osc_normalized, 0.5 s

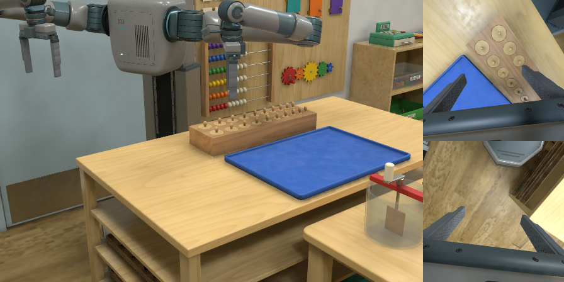R 511 -109 1017, 0 0 -100, 0 100 0, 128. L 271 510 967, 0 0 -100, -85 -53 0, 128. Base. Camera 1788 1304 1432, -81 -47 -35, -49 87 -1

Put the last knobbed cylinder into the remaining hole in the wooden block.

done
